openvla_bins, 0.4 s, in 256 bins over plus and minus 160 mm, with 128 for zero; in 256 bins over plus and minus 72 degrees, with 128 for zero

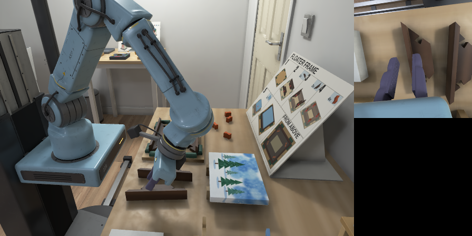R -62 145 583, -49 79 38, -1 -44 90, 23. Camera 1249, -3 -90 -44

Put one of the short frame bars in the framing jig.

128 148 134 129 129 127 81
